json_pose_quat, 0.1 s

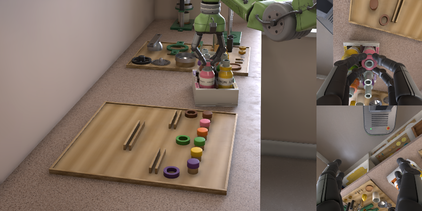R 356 -157 219, 0 0 -100, 0 100 0, 126, tips 18 -74 147, 18 74 147, -18 74 147, -18 -74 147. L 505 143 143, 0 0 -100, 66 75 0, 11, tips 19 14 146, 18 -13 146, -18 -14 146, -18 15 146. Base. Camera -437 1155 591, 70 -60 -40, -65 -76 0
{"right": {"position": [0.356, -0.157, 0.219], "rotation": [0.001, 0.000, -1.000, 0.000], "gripper": 0.126, "thumb": [0.018, -0.074, 0.147], "index": [0.018, 0.074, 0.147], "middle": [-0.018, 0.074, 0.147], "ring": [-0.018, -0.074, 0.147]}, "left": {"position": [0.505, 0.143, 0.143], "rotation": [0.002, -0.350, -0.937, -0.001], "gripper": 0.011, "thumb": [0.019, 0.014, 0.146], "index": [0.018, -0.013, 0.146], "middle": [-0.018, -0.014, 0.146], "ring": [-0.018, 0.015, 0.146]}, "base": [0.000, 0.000, 0.000]}

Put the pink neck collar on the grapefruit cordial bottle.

{"left": {"position": [0.506, 0.142, 0.130], "rotation": [0.001, -0.350, -0.937, -0.002], "gripper": 0.000, "thumb": [0.019, 0.003, 0.141], "index": [0.018, 0.003, 0.139], "middle": [-0.018, 0.000, 0.140], "ring": [-0.018, -0.001, 0.140]}}
